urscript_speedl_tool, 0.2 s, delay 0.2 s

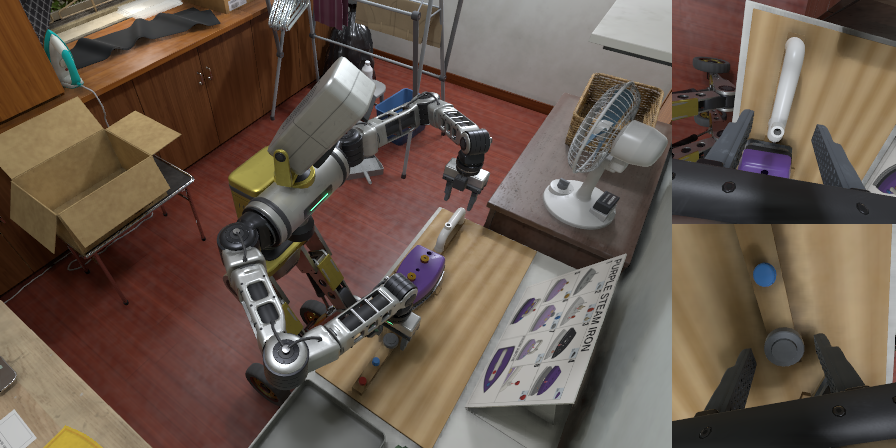R 137 1018 548, 0 100 0, -81 0 59, 60. L 350 895 912, 0 100 0, 81 0 -58, 60. Base. Camera 1065, 0 74 68, 100 0 0

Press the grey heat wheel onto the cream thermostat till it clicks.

speedl(in_tool([0.001, -0.002, 0.002, 0.00, 0.00, 0.00]), a=5) # right
rq_move(116) # right
speedl(in_tool([0.000, 0.000, 0.000, 0.00, 0.00, 0.00]), a=5) # left
rq_move(116) # left
set_base([0.000, 0.000, 0.00])
